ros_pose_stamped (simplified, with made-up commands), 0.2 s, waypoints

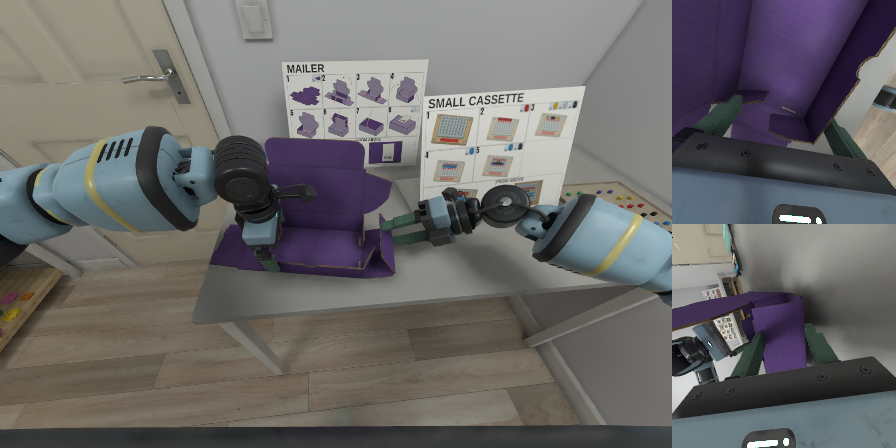R 539 -130 56, 13 85 -52, 6 -53 -85, 57. L 513 127 62, 17 0 -99, -98 -4 -17, 110. Base. Camera 216 -1 449, 67 0 -74, 0 -100 0
right_pose: {position: {x: 0.5389, y: -0.1298, z: 0.0562}, orientation: {x: -0.871, y: 0.008, z: -0.072, w: 0.486}}
right_gripper: {position: 0.0565}
left_pose: {position: {x: 0.5126, y: 0.1266, z: 0.0624}, orientation: {x: -0.720, y: 0.689, z: -0.062, w: 0.057}}
left_gripper: {position: 0.1100}
base: {forward: 0.0000, left: 0.0000, turn_left: 0.000}

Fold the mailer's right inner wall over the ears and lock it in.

right_pose: {position: {x: 0.5399, y: -0.1237, z: 0.0614}, orientation: {x: -0.875, y: 0.007, z: -0.072, w: 0.479}}
right_gripper: {position: 0.0645}
left_pose: {position: {x: 0.5105, y: 0.1271, z: 0.0548}, orientation: {x: -0.721, y: 0.690, z: -0.050, w: 0.044}}
base: {forward: 0.0000, left: -0.0001, turn_left: 0.000}
